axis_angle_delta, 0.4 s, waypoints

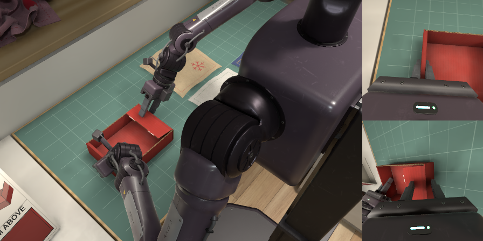R 486 8 67, 10 49 -87, 0 -87 -49, 44. L 464 225 25, 59 1 -81, 0 -100 -2, 9. Base. Camera -75 503 979, 39 -47 -79, -75 -67 3

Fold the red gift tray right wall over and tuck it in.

right position: -0.2 0.3 -0.7; rotation: -0.65 -0.68 -0.33 6.7; gripper: 4.0
left position: 0.1 -0.1 -0.2; rotation: 0.55 -0.81 -0.18 1.1; gripper: 0.2
base: 0.0 0.0 0.0
